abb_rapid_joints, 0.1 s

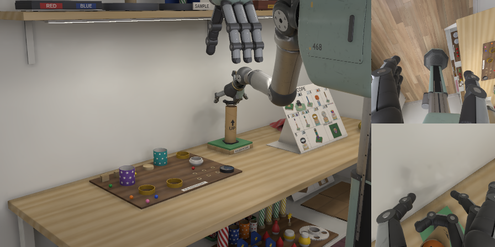R joints -19 29 106 65 -22 -43 117, -95 -964 203, -3 -78 -63, -98 15 -14, 73, tips 0 -46 145, 23 104 128, 0 44 147, -23 -22 98. L joints 145 20 -120 104 -71 47 -102, 475 99 553, 0 0 -100, 0 -100 0, 126, tips 0 76 145, 23 -74 147, 0 -74 147, -23 -74 147. Torso joints 879. Base. Camera 894 872 634, -38 -89 -25, -92 39 0
T_ROB_R: MoveAbsJ [-19.1,28.8,105.9,64.9,-22.2,-42.6,116.8], vmax, fine, tool0;
T_ROB_R: g_MoveTo 73.0;
T_ROB_R: Set_thumb [0.0,-46.3,145.1];
T_ROB_R: Set_index [23.0,103.7,127.9];
T_ROB_R: Set_middle [0.0,44.4,147.1];
T_ROB_R: Set_ring [-23.0,-21.7,97.7];
T_ROB_L: MoveAbsJ [144.7,20.4,-119.6,104.0,-70.9,47.2,-101.9], vmax, fine, tool0;
T_ROB_L: g_MoveTo 126.1;
T_ROB_L: Set_thumb [0.0,75.7,144.9];
T_ROB_L: Set_index [23.0,-74.0,146.6];
T_ROB_L: Set_middle [0.0,-74.0,146.6];
T_ROB_L: Set_ring [-23.0,-74.0,146.6];
Set_torso [879.0];
Set_base [0.0,0.0,0.0];

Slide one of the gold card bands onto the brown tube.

T_ROB_R: MoveAbsJ [-17.2,23.2,107.7,78.0,-27.4,-49.3,119.2], vmax, fine, tool0;
T_ROB_R: g_MoveTo 73.2;
T_ROB_R: Set_thumb [0.0,-46.4,145.3];
T_ROB_R: Set_middle [0.0,43.7,147.2];
T_ROB_R: Set_ring [-23.0,-21.6,97.6];
T_ROB_L: MoveAbsJ [144.7,20.5,-119.7,104.1,-70.8,47.1,-101.9], vmax, fine, tool0;
